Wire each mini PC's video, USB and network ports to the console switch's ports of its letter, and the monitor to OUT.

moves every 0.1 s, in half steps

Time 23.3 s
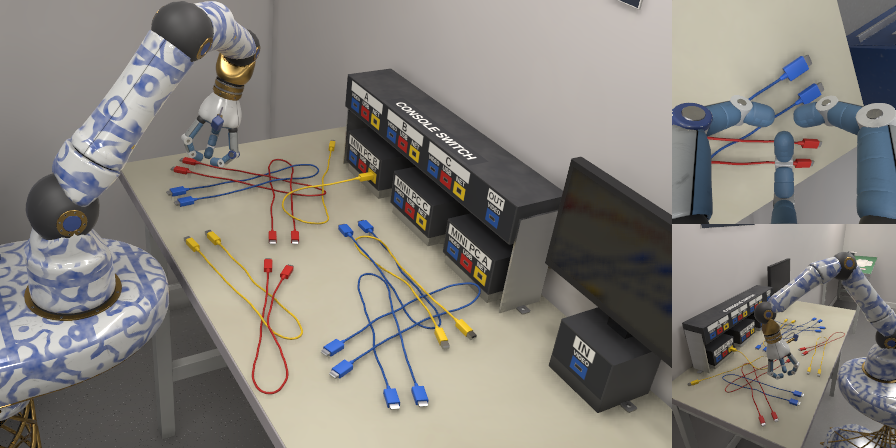C532 R447708622473595485416484551019t500482633i515509633m485509632e447616559

R500500500
hold
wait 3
R498500501
hold
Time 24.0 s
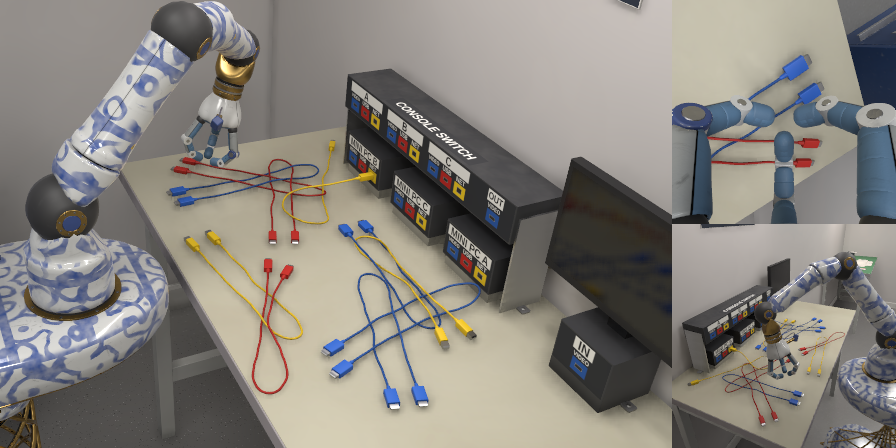C532 R447708622473595485416484551019t500482633i515509633m485509632e447616559

hold
hold
R498512497498500504500
R494526492495500507500
R491544489493498513500
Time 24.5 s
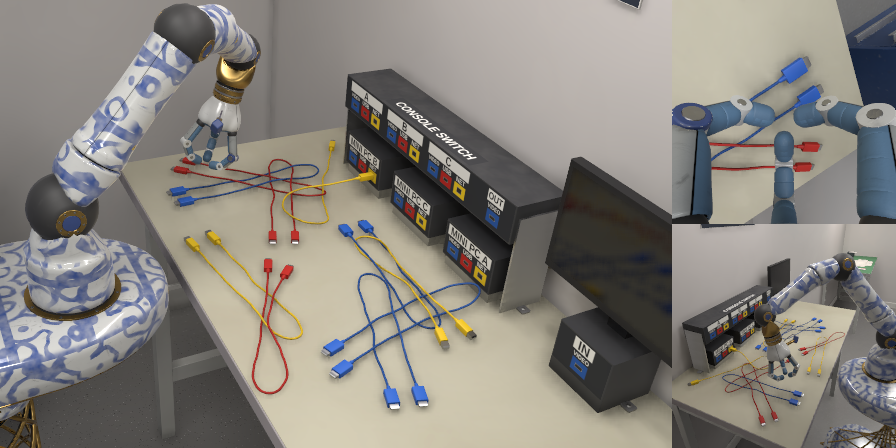C532 R446710621471594484416483552019t500482633i515509633m485509632e448617560

R486558486491498517500
R486562486489498519500
R486556486490500516500
R490540490493500511500
